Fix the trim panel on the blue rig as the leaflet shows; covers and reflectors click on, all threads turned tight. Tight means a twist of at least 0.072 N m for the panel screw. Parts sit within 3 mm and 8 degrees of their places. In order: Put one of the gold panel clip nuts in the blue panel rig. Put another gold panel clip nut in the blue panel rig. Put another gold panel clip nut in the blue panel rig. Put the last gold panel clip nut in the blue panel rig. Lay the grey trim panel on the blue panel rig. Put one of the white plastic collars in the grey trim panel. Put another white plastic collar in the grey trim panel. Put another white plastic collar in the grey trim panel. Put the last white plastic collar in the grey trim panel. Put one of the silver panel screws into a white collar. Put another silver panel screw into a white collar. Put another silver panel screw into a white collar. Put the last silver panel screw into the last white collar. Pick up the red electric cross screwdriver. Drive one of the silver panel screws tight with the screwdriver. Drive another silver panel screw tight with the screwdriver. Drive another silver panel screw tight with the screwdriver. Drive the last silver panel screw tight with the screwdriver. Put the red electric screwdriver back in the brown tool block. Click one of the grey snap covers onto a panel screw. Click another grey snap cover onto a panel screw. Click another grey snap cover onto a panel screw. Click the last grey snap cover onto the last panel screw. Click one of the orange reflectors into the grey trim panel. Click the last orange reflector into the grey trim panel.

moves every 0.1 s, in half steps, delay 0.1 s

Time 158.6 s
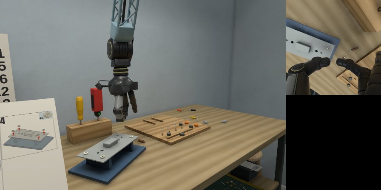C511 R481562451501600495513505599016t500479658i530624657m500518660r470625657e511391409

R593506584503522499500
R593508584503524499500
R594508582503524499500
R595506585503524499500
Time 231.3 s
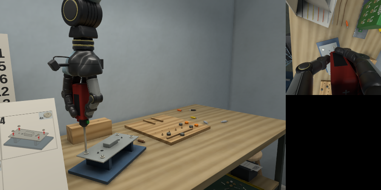C511 R456540401496600504426494567036t500481674i530512675m500540679r470513675e507368373

hold
hold
R497500501500498500500i500499499m500479496
R499500502500490500500
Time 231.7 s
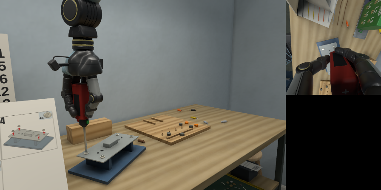C511 R456540401496600504425495566036t500481674i530512675m500540679r470512675e507368373

R500498500501488503500
R502496501501490503500
R502490501500492500500
R499486502500494500500
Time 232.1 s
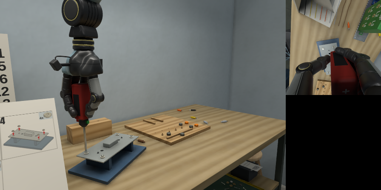C511 R456540401495600503420494560036t500481674i530513675m500540679r470512675e507368375

R499480502
R502476501
R501466507
R499460521500502500500
